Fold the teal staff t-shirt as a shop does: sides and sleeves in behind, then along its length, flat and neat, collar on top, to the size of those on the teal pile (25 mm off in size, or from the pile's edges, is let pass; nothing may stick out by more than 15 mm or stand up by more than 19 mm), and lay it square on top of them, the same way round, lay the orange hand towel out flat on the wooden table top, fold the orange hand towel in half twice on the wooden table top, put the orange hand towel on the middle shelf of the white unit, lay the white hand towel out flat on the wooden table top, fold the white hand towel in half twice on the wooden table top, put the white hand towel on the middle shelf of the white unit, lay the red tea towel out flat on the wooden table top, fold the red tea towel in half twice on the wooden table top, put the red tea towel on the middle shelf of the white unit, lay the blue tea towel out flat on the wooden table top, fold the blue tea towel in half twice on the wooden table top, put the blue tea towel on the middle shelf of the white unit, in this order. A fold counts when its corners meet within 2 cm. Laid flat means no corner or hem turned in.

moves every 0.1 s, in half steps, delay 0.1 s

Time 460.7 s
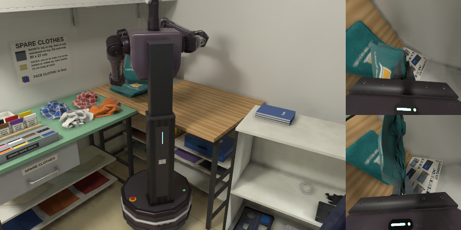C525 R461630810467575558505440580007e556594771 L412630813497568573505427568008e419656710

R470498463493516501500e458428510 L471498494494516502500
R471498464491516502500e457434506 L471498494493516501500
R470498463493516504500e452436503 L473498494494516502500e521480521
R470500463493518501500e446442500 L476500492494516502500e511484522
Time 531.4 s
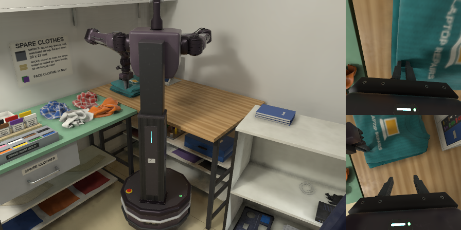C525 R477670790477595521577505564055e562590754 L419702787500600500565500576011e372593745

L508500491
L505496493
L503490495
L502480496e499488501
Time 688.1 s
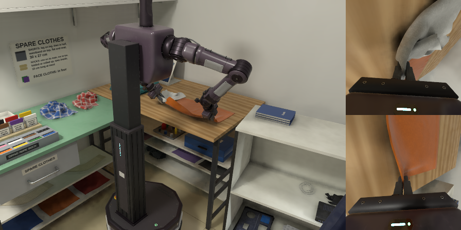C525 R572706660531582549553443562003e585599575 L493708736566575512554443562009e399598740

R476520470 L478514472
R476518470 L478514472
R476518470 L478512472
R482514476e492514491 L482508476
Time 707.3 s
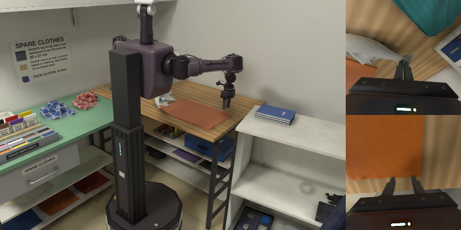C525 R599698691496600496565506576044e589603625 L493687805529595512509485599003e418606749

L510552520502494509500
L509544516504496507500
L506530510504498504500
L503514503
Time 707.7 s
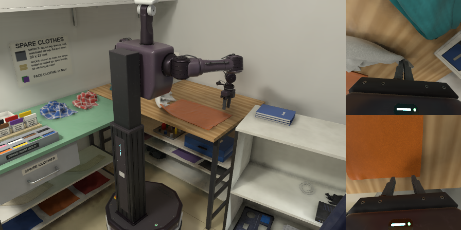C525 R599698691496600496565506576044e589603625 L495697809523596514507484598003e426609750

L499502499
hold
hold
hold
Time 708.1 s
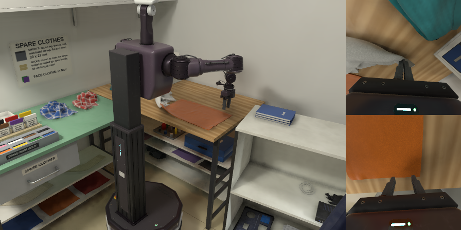C525 R599698691496600496565506576044e589603625 L495697809523596514507484598003e427610750

L499484490
L497466481499502499500
L490446471496502496500
L489432464498504494500
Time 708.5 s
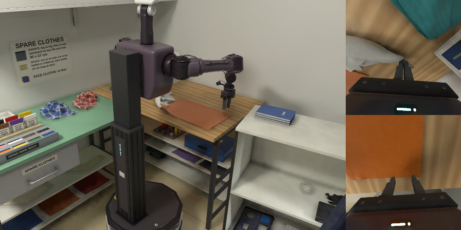C525 R599698691496600496565506576044e589603625 L495691806525596513507485599003e422607749

L485430459498504494500
L485434459495504494500
L483440459495504494500
L483442459495504494500
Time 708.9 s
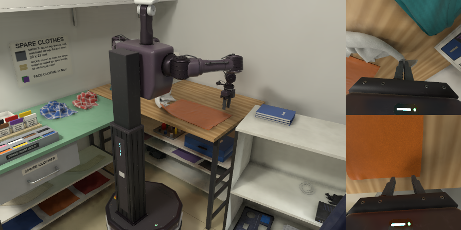C525 R599698691496600496565506576044e589603625 L491677798529595510510487599003e411603747

L480450456496504496500
L477456456496504496500e467488487
L474464456495504494500e464486484
L474470456495504494500e467496484
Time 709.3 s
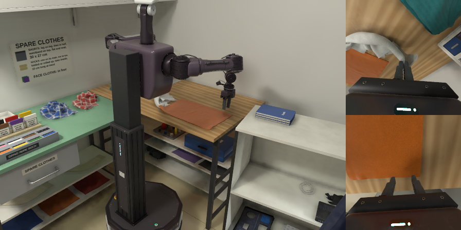C525 R599698691496600496565506576044e589603626 L486667789534594506512490599003e401601743

L470480457495502497500e468498483
L467488457493498501500e470500487
L464490454491494502500
L462492448490492504500
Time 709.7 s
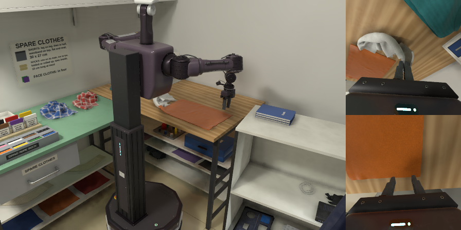C525 R599698691496600496565506576044e589603626 L478664778534594501510495599003e393601739

L459494445491492505500
L458494444491492505500
L455494443491492505500
L457494445491492505500
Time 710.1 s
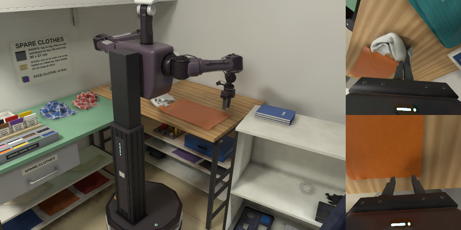C525 R599698691496600496565506576044e589603626 L469663766530595497503502600003e385601733

L470496460493494504500
L483498475497496503500
L490498482499498501500
L490498485496498501500
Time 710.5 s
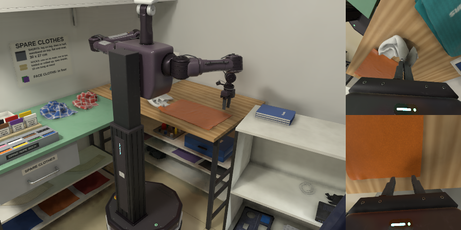C525 R599698691496600496565506576044e589603626 L465663761529596495500505600003e381602729

L490496485
L490498482499498501500
L490498482499498501500
L488498484499498501500
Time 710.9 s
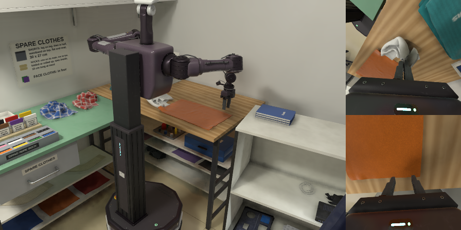C525 R599698691496600496565506576044e589603626 L463663758528596494499506600003e379602727

L482496476497496503500e491498490
L470496460493492504500
L462496451491490505500
L461498449494490508500e476472467
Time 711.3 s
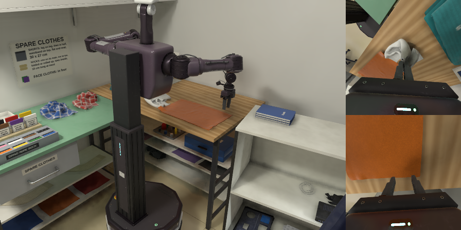C525 R599698691496600496565506576044e589603626 L455662750525596491493511599003e374600722

L463504455498490510500e479464470
L461512459499490511500e479468470
L461518465502488511500e485470471
L457526469502488511500e486464469
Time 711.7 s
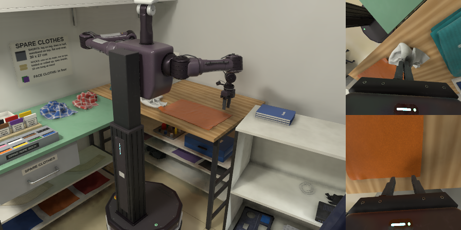C525 R599698691496600496565506576044e589603626 L448665743519598493485510598003e369592714

L454534472502488511500e492456470
L452540473503488513500e496456474
L452546476503488513500
L452550479502488511500
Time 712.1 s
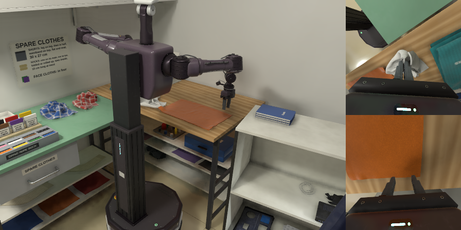C525 R599698691496600496565506576044e589603626 L436675737509600497474505596003e368583707

L450554483502488511500
L450558486503488513500
L457552488504490510500
L467540490504492507500
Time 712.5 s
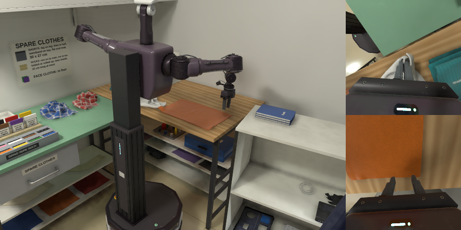C525 R599698691496600496565506576044e589603626 L428686735502600499466502594003e368581707

L481522493
L492508497500498503500
hold
hold
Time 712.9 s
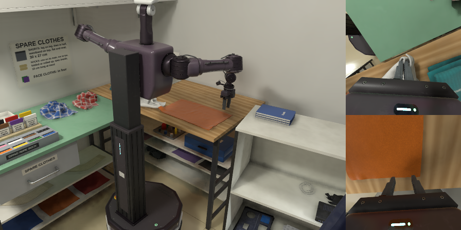C525 R599698691496600496565506576044e589603626 L425690734500600499464500593003e368581707

hold
hold
L503508500
L505522503
L509538508
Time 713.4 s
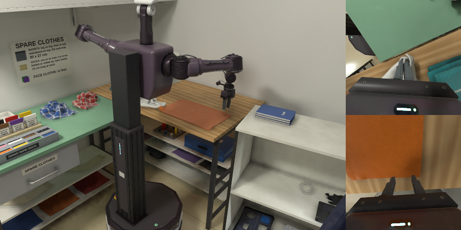C525 R599698691496600496565506576044e589603626 L425691735500600499464500593003e369582709

L511548512
L511552512
L509550510
L509540508
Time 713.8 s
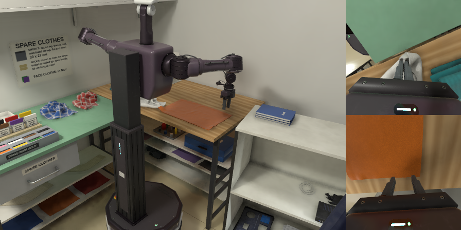C525 R599698691496600496565506576044e589603626 L428704738500600499464501593003e372590717

L507528505501500499519
L503514503
hold
hold
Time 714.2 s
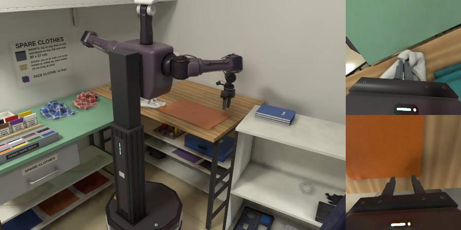C525 R599698691496600496565506576044e589603626 L429708739500600500464500593003e373593719

hold
L500498497
hold
hold
L500496497501500501503
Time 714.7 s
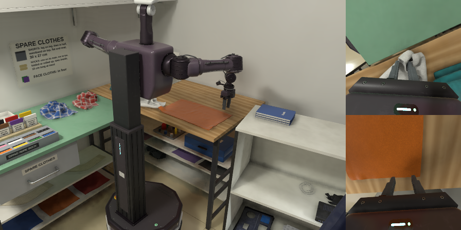C525 R599698691496600496565506576044e589603626 L429708739500600500464500593022e373593719

L500480497
L501462499500500500507
L504442499
L506432498500500500505
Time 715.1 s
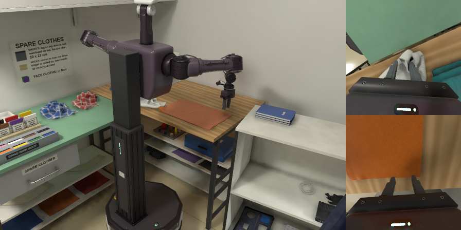C525 R599698691496600496565506576044e589603626 L429702739500600500464500593032e372589717

L510448496500504500500
L514472498500508500500
L524490503497512500500
L537498505497516500504
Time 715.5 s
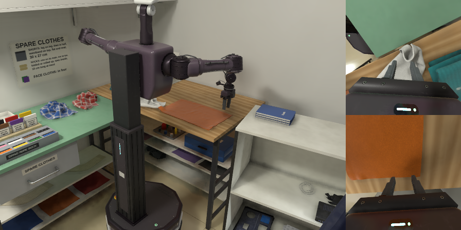C525 R599698691496600496565506576044e589603626 L432693739500600500468500595037e371589716

L548500506497518500500
L555500508500518500500
L563498508500518500500
L568498507499518501505
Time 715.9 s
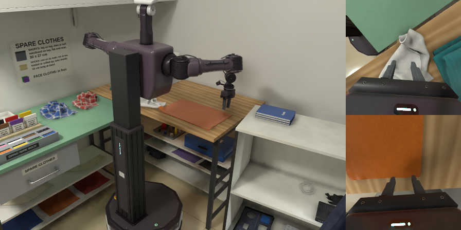C525 R599698691496600496565506576044e589603626 L445693742500600498483502599041e377601726

L563500508497516500500
L555500508499514499500e549538540
L551500506500512500500e551514540
L562498509500514500500e561506545
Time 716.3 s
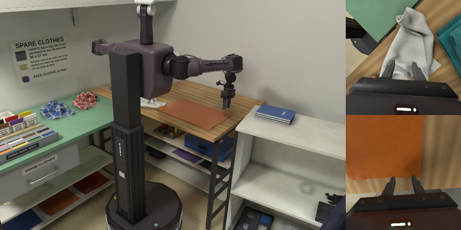C525 R599698691496600496565506576044e589603626 L458693744500600497494503600046e387609735

L572498511500516500504e571504547
L579498513500518500500e581500546
L577498512499518499500e583502539
L572500509499518499500e576496531
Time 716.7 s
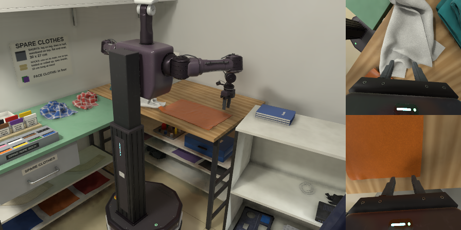C525 R599698691496600496565506576044e589603626 L472693747499600496506504600050e404610744

L566500508499516499500e575486527
L560510508500510500500e574482523
L556522509500504500503e568486517
L545526508e559486512
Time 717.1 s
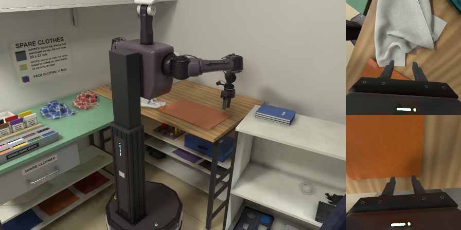C525 R599698691496600496565506576044e589603625 L487695749499600495515505599050e419607749

L531524505e544490507
L515514502e528496505
L504504499
hold
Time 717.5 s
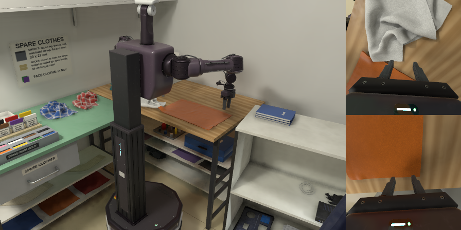C525 R599698691496600496565506576044e589604625 L493700750499600495515505599053e424605750

hold
hold
hold
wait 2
L497498500
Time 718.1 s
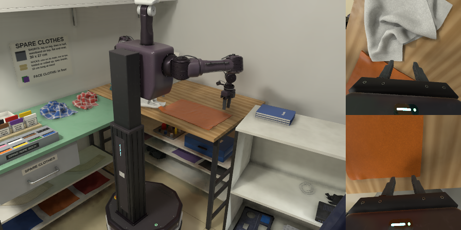C525 R599698691496600496565506576044e589604625 L493699750499600495515505599053e424605750

hold
hold
hold
L500514497500498500500
L500532494500496500497
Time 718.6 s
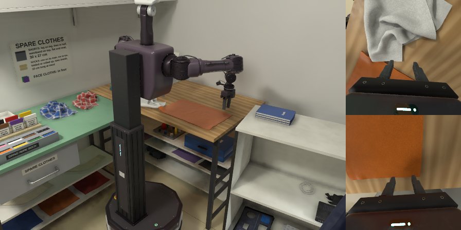C525 R599698691496600496565506576044e589604625 L493701750499600495515505599053e424606750

L500546494500494500500
L502550496500492500500
L500544497
L499534499
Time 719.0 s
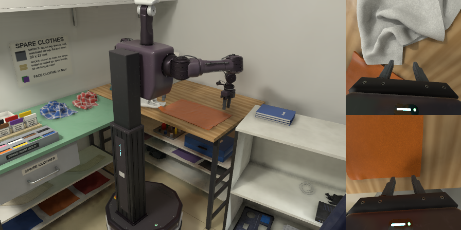C525 R599698691496600496565506576044e589604625 L493711750499600494510506599050e427610750

L499522499501500499500
L499512496501500499493
L499504493500500500500
L498502491499500501492
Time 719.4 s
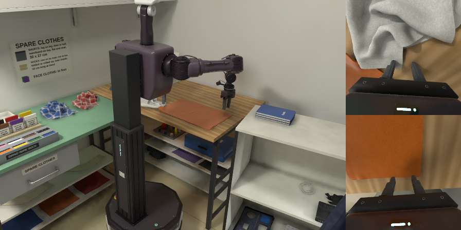C525 R599698691496600496565506576044e589603625 L493714749499600495510505599043e427612750

L498502491
L498502491499500499493
L498502489497500500500
L496502490497500500492
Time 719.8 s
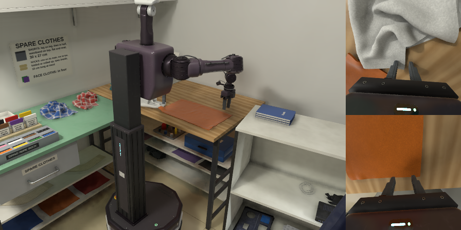C525 R599698691496600496565506576044e589604625 L493714748499600493510507599028e427612750

R499498499 L497502487496500501500
L496502490496500501490
L498502489493500501490
L496504490493500501494
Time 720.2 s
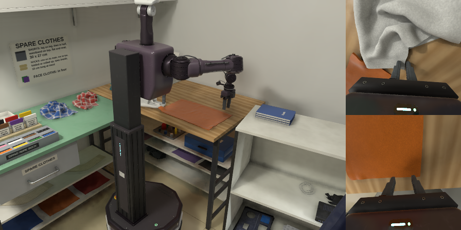C525 R599698691496600496565506576044e589604625 L493714746499599489510511599011e427612750

L495504488490500501494
L495504488490500501500
hold
hold
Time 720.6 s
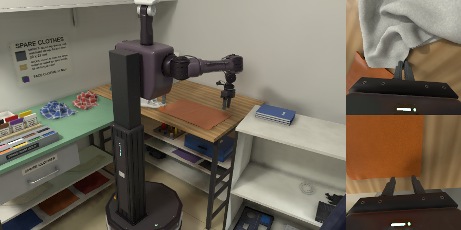C525 R599698691496600496565506576044e589604625 L493714745499599484510516598006e428613750

L498504494499500501490
hold
hold
hold
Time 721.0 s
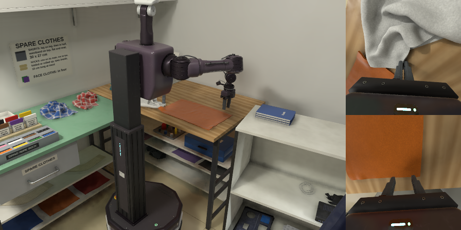C525 R599698691496600496565506576044e589604626 L493713745498599483510517598004e428613750

L495500494
L492490491
L489480488e492488499
L490468485e493482501
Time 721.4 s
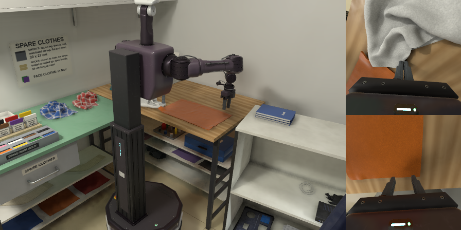C525 R599698691496600496565506576044e589603626 L492710743498599483510517598003e426611749

L490460482
L488462484
L492468488
L495478491e501484501
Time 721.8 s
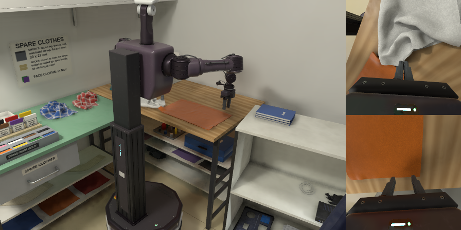C525 R599698691496600496565506576044e589603625 L490703740498599483510517598003e423608749

L496488493e507486502
hold
hold
hold
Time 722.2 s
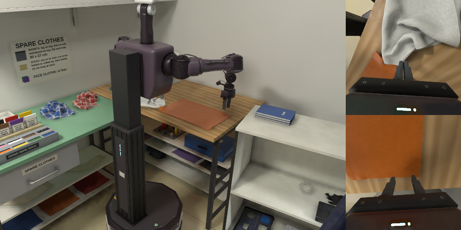C525 R599698691496600496565506576044e589603626 L490702740498599483510517598003e423606749

hold
L493486495501504499500
L488474492506510498500e491482502
L482464486509514498500e487468501
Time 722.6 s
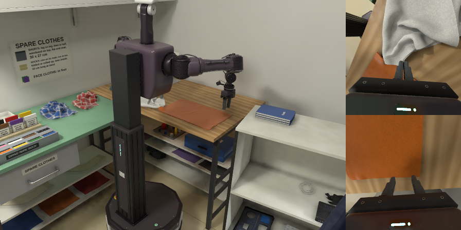C525 R599698691496600496565506576044e589603626 L488699739498599486515514598003e421604749

L477460480511516498500e483470496
L476462479511518498500e483468496
L476470476511520498500e483470496
L479476476511518498500
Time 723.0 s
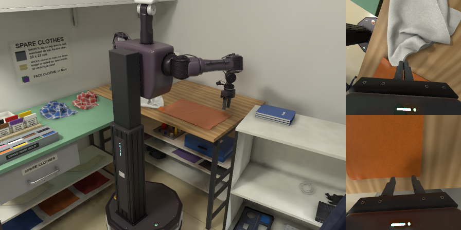C525 R599698691496600496565506576044e589603626 L483692735499600494527506596003e416597748

L477484475510518496500
L478492472507518493500
L475502469506518489500
L474512467505518488500
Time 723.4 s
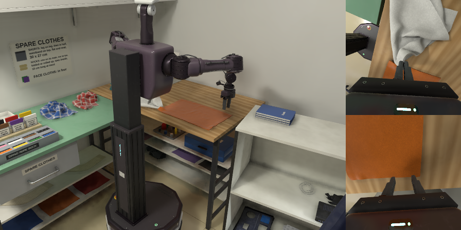C525 R599698691496600496565506576044e589603626 L478690728505600501541497591002e409597746

L475516466504518486500
L477520465502520485500
L477522465502520485500
L479524468504516486500
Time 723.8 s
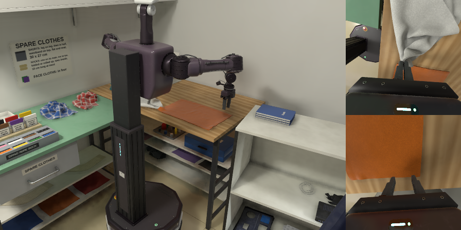C525 R599698691496600496565506576044e589603626 L473695721516599501553490584002e396602741

L482524471506514486500
L486528472506514486500
L489530472508514488500
L490534474508512488500
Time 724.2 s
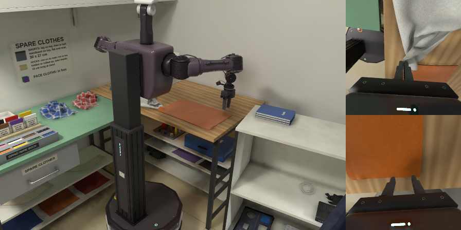C525 R599698691496600496565506576044e589603626 L470701716525597504559482578002e387605735

L493536477506512489500
L494530481506510492500
L495520488505506493500
L498510494
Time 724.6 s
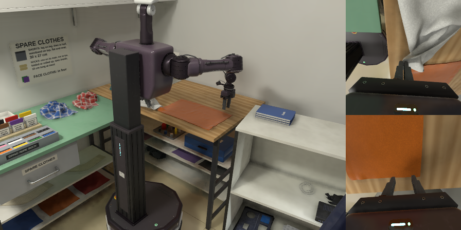C525 R599698691496600496565506576044e589603626 L469708712531595506563475573002e382607731

hold
hold
hold
L498504494
L495510491
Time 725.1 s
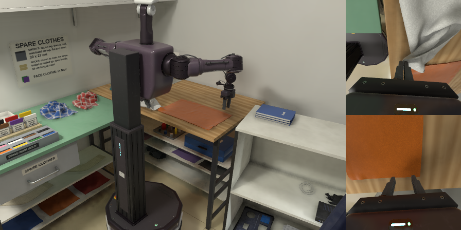C525 R599698691496600496565506576044e589603626 L469709712532595506563474573002e382607731

L492514491
L493512493501502499517
L495504491
L496498493500500500500
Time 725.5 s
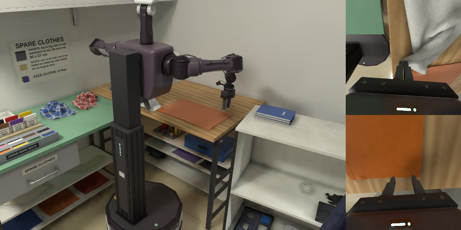C525 R599698691496600496565506576044e589603626 L468711710532595506564474572002e382607730

hold
L499496499500500500520
L493490493
L491480487500500500504
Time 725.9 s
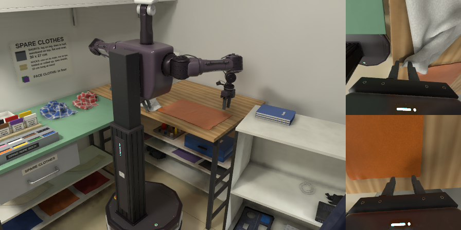C525 R599698691496600496565506576044e589603626 L467710710532595506563474573022e381607729

L491476487
L493484493
hold
hold
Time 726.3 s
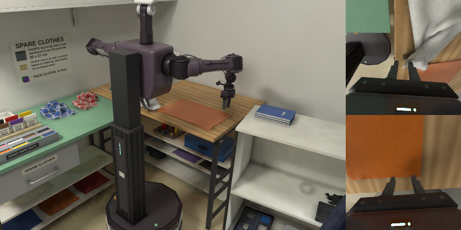C525 R599698691496600496565506576044e589603626 L466706708532595506563474573027e378606726

hold
hold
hold
hold
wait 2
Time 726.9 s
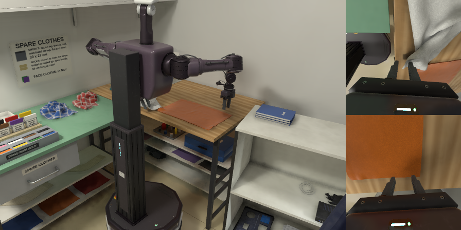C525 R599698691496600496565506576044e589603626 L466707708532595506563474573027e378606726

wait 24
L515490487496504501500e519508518
L509482492494500505504e504532499
L491476502492494512500e474584459
L485466508488492516500e467702385
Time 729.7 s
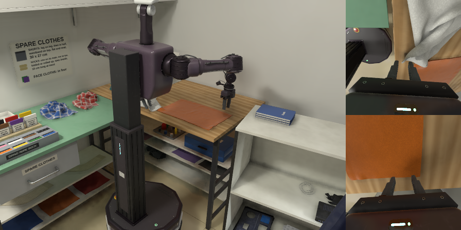C525 R599698691496600496565506576044e589603626 L469705706531595502567477570031e381608729

L482456516485486522507e486706406
L473448530484476525500e490678423
L460446546487466528500e495634443
L451448554488462529503e503582470
